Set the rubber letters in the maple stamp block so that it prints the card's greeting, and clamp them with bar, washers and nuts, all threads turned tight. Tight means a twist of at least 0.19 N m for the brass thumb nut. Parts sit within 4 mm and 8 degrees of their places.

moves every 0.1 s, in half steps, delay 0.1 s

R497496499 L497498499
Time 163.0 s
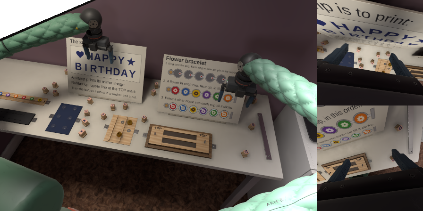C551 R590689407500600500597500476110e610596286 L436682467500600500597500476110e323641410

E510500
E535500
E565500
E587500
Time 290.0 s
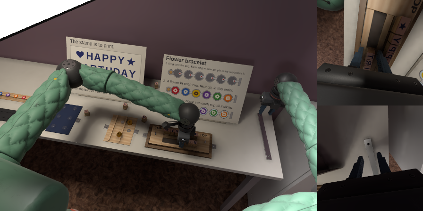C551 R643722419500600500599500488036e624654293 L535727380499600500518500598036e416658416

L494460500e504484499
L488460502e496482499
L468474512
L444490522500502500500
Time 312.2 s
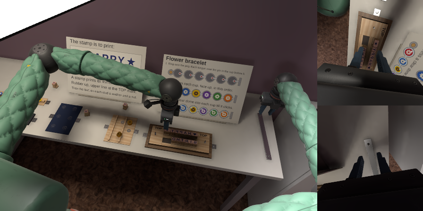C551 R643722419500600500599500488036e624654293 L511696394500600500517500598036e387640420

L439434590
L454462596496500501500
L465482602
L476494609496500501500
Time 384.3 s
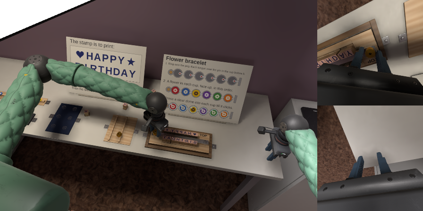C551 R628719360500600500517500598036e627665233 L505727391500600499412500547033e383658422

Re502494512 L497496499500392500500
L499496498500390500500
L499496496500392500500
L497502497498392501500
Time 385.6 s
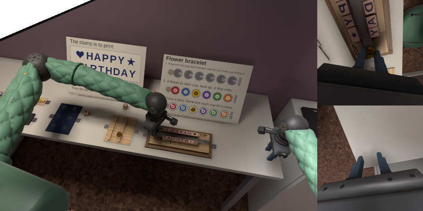C551 R628720360500600500517500598036e627664233 L505727391500600500423500437023e383656422

L497498499500606500500
L497498499500610500500
L497498499500610500500
L497498499502608499500e510502498
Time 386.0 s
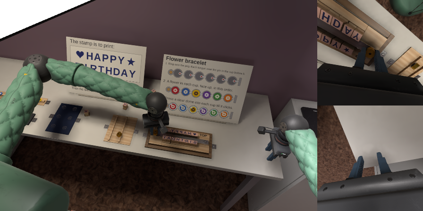C551 R628719360500600500517500598036e627664233 L505727391500600499401500513023e383658422

Re502498512 L497498499502608499500
L498498501500604500500
L497498499499608498500
L497500499499608498500
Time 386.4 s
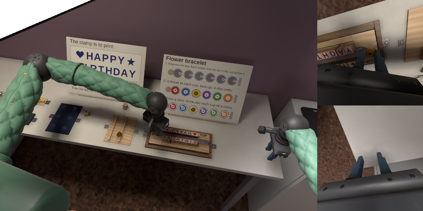C551 R628720360500600500517500598036e627664233 L505727391500600500432500574023e383657422

L497498499500612500500
L499498498500612500500
L499498498499614498500
L499498498499610498500
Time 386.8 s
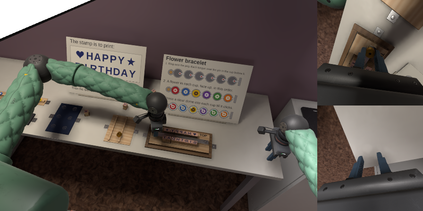C551 R628719360500600500517500598036e627664234 L505727391500600500520500598023e383658422

L497498499500606500500
L497498499500610500500e508504499
Re502500512 L499498498499610498500
L499498498499610498500
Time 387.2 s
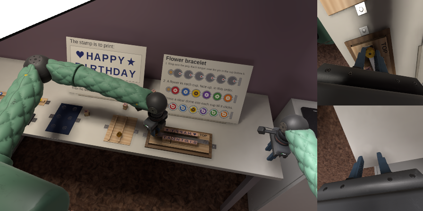C551 R628719360500600500517500598036e627665233 L505727391500600500585501553023e383658422

L497498499499610498500
L497498499501612497500
L497498499502610499500
L497498497500608500500
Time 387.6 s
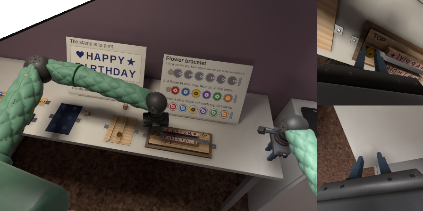C551 R628720360500600500517500598036e627664233 L505727391500600500599500483023e383659422

L499498496500610500500
L497498497500612500500
L497498497500612500500e508502499
Re502500512 L497498499500614500500
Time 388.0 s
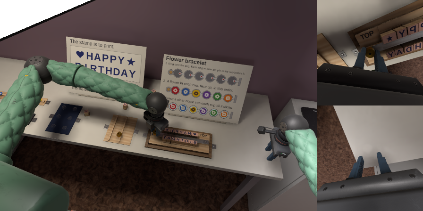C551 R628719360500600500517500598036e627665233 L505727391500600500554500416023e383659422

L499498498500612500500
L497498499499598498510
L497498497499556498500
hold
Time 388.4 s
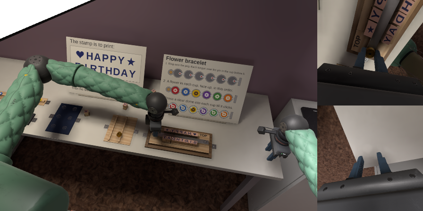C551 R628720360500600500517500598036e627664233 L505727391500600500491500400033e383659422

L497496499500502500500
L497496499500486500500
L497496499500444500500
L497496499500406500500
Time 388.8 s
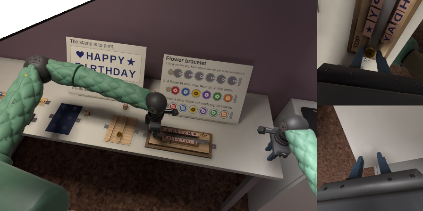C551 R628719360500600500517500598036e627664233 L505727391500600500508500400033e383659422

L497496499500394500500
L497498499500392500500
L497498499500394500500
L499498498500394500500e511500500
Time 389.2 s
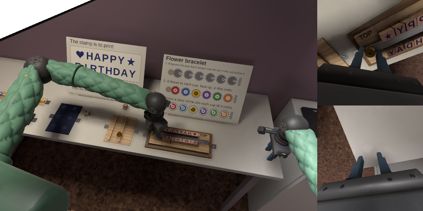C551 R628719360500600500517500598036e627664233 L505727391500600500577500436033e383660422

Re502498512 L499496498500392500500
L497496499500394500500e508502499
L497500497498392501500
L499492498500392500500
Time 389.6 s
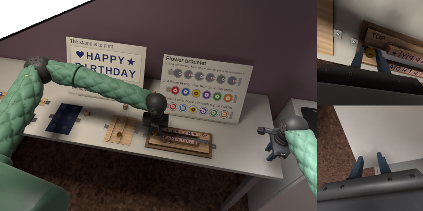C551 R628720360500600500517500598036e627665233 L505727391500600500599500511033e383659422

L497496499500392500500
L497498499500392500500
L497498499500394500500e508500499
Re502492512 L497498499500396500500
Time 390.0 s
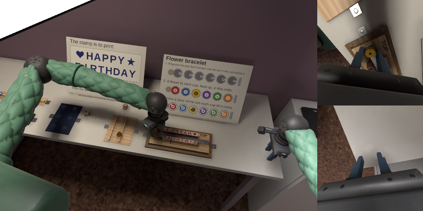C551 R628719360500600500517500598036e627665233 L505727391500600499561500579033e383658422

L497496499500392500500
L499496498500392500500
L497502499500392500500
L500496500500394500500
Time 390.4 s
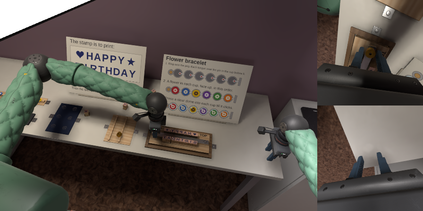C551 R628720360500600500517500598036e627664233 L505727391500600499485501599033e383657422

L497496499500396500500
L497496497500394500500
L497496499500392500500
L497496499500394500500
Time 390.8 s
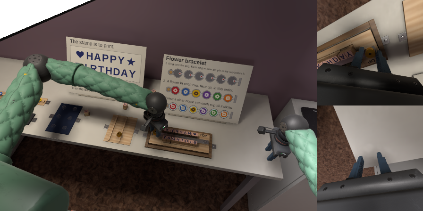C551 R628719360500600500517500598036e627664233 L505727391500600499413501550033e383657422

L497498499501392502500
L499498498501394502500
L499496498500392500500e510500498
Re502500512 L497496499500392500500
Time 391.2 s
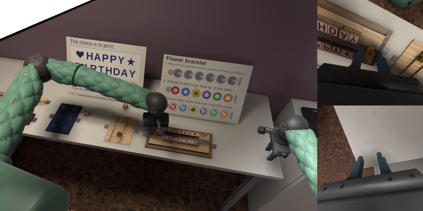C551 R628720360500600500517500598036e627665233 L505727391500600500402500482033e383657422

L497496499500392500500
L497494499500394500467
L497502497500430500500
L497498499500472500500
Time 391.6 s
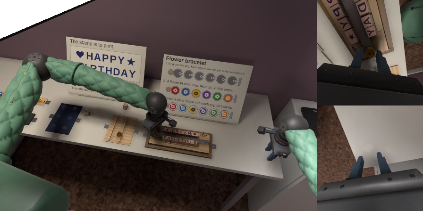C551 R628720360500600500517500598036e627664233 L505727391500600500437500422024e383656422

hold
hold
hold
L499498498500546500500
L499498498500590500500
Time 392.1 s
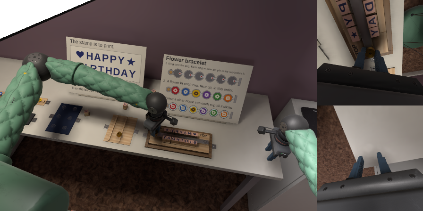C551 R628719360500600500517500598036e627664233 L505727391500600500436500423024e383656422

L497498499500606500500
L497498499500606500500
L497498499500608500500
L497498499499606498500
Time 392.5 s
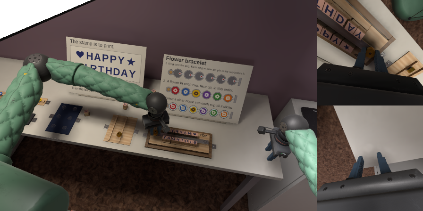C551 R628720360500600500517500598036e627664233 L505727391500600500400500502023e383657422

L497498499499606498500e508506499
L497498499500608500500
L499498498500604500500
L499498498499606498500
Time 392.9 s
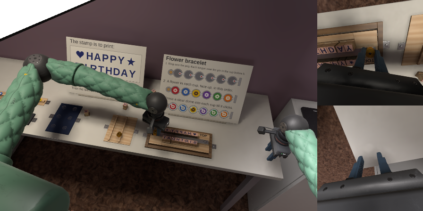C551 R628719360500600500517500598036e627665233 L505727391500600500431500573023e383658422

L497498499499606498500
L497498499499606498500e506504500
L497498499499606498500
L497498499499606498500
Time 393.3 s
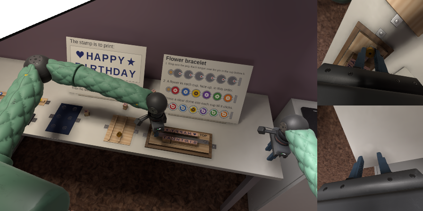C551 R628719360500600500517500598036e627665233 L505727391500600500504500600023e383658422

L497498499499606498500
L497498499499608498500
L497498499499608498500e508504499
Re502492512 L497498499500606500500
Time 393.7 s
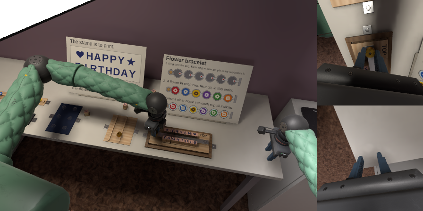C551 R628719360500600500517500598036e627665233 L505727391500600500575500567023e383658422

L497498499502608499500
L497498499502606499500
L497498499500606500500
L497498499500608500500
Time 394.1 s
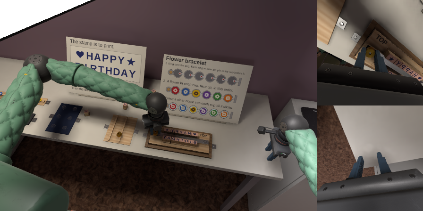C551 R628720360500600500517500598036e627664233 L505727391500600500600500492023e383658422

L497498499500604500500
L497498499500604500500
L497498499500606500500
L497498499499608498500
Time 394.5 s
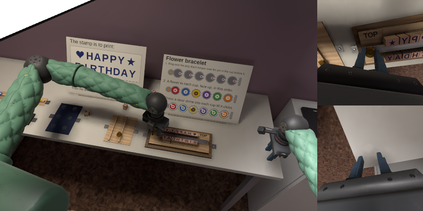C551 R628719360500600500517500598036e627664233 L505727391500600500564500423023e383659422

L497498499499608498500
L497498499500606500500e508502499
Re502500512 L497498499500586500510
L499498498500546500500
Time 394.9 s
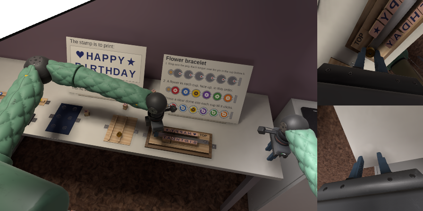C551 R628720360500600500517500598036e627665233 L505727391500600500495500400026e383659422

hold
hold
L497494499500478500500
L497494499500436500500
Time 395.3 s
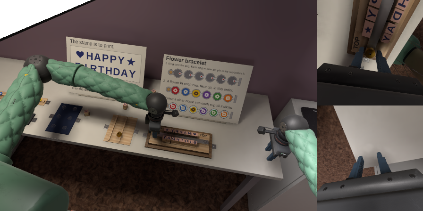C551 R628720360500600500517500598036e627664233 L505727391500600500492500400033e383658422

L497496499500402500500
L497498499500390500500
L497498499500388500500
L499498498500388500500
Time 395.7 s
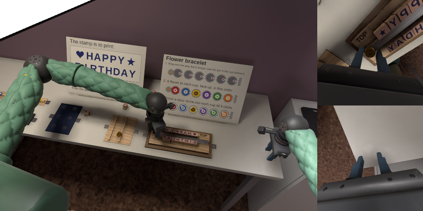C551 R628719360500600500517500598036e627664233 L505727391500600500568500426033e383659422

L499496496500390500500
L497496497500388500500
L497498499500388500500
L497498499500390500500e508500499
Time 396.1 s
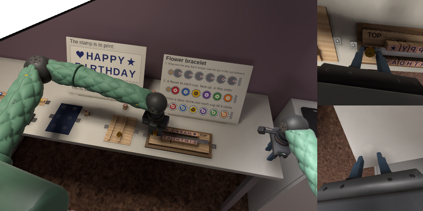C551 R628720360500600500517500598036e627664233 L505727391500600500600500490033e383659422

Re502500512 L497498499500394500500
L497496499500392500500
L499494498500390500500
L497500499500390500500
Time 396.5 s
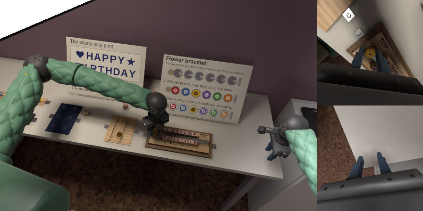C551 R628720360500600500517500598036e627664233 L505727391500600500568500574033e383658422

L498496501500390500500
L497496499500390500500
L499496498500388500500
L499498498500390500500
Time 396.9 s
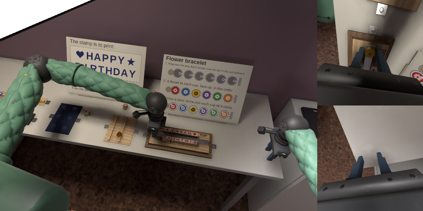C551 R628720360500600500517500598036e627664233 L505727391500600499501501600033e383658422

L497498499500390500500
L497498499500386500500e508498499
L497496499500388500500
L497496499500388500500
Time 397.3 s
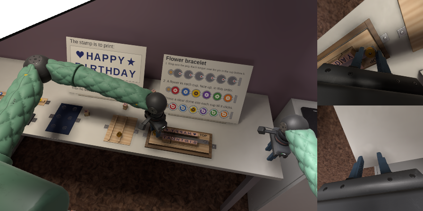C551 R628720360500600500517500598036e627664233 L505727391500600500427501568033e383657422

L497496499500388500500
L497498499500388500500
L499498498500390500500
L499496498498390501500e513500500
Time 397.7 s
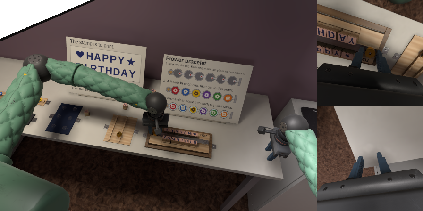C551 R628719360500600500517500598036e627664233 L505727391501600500402501481033e383658422

L497496499498388501500
L497498499501396502467
L497500497501436502500
L499496498500478500500
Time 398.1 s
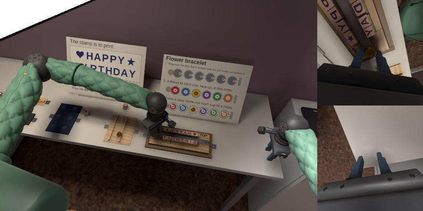C551 R628720360500600500517500598036e627663233 L505727391500600500435500424031e383657422

hold
L497496499
hold
hold
L497496499500546500500
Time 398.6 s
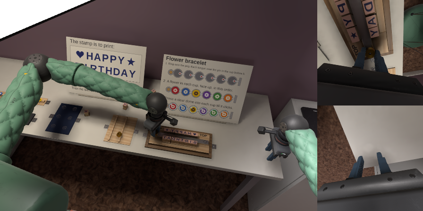C551 R628720360500600500517500598036e627663233 L505727391500600500435500424023e383657422

L497496499500592500500
L499496498500610500500
L499496498499614498500e506504500
L497496499499612498500
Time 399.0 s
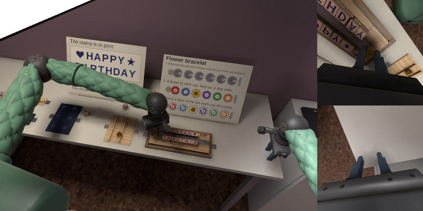C551 R628719360500600500517500598036e627663233 L505727391500600499401500486023e383657422

L497496499502610499500
L497496499502610499500
L497496499499610498500
L497496499499612498500
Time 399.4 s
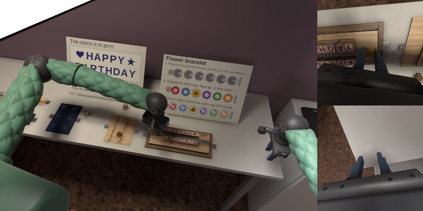C551 R628719360500600500517500598036e627664233 L505727391500600500422500563023e383658422

L499496498499612498500e508504499
Re502500512 L499496498499610498500
L499496498499612498500
L497496497499612498500
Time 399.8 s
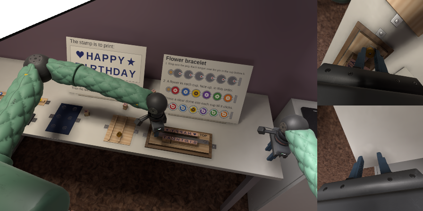C551 R628719360500600500517500598036e627664233 L505727391500600500505500600023e384657422

L497498497499614498500
L499496498499614498500
L499496498499610498500
L499496498500610500500
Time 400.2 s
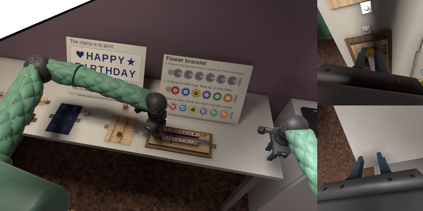C551 R628720360500600500517500598036e627664233 L505727391500600500572500569023e383659422

L497496499500610500500e508502499
Re502498512 L497496499499612498500
L497496499499610498500
L497496499500610500500
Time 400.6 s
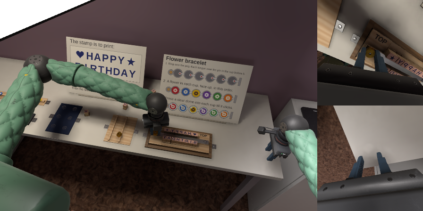C551 R628719360500600500517500598036e627664233 L505727391500600500600500494023e383658422

L497498497499610498500
L499496498500612500500
L499496498502612499500
L497496499502610499500
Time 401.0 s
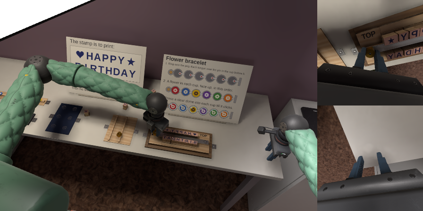C551 R628720360500600500517500598036e627664233 L505727391500600500554500416023e383659422

L497496499500610500500
L497496499500610500500e508502499
Re502500512 L497496499500578500500
L497496499500534500500
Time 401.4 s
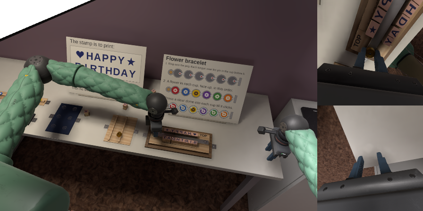C551 R628720360500600500517500598036e627665233 L505727391500600500493500400023e383659422

hold
L497498497499500498500
L497496499500500500512
hold
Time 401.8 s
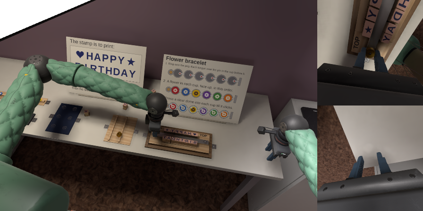C551 R628720360500600500517500598036e627664233 L505727391500600500490500401035e383658422

hold
hold
hold
L499488498
L499474496
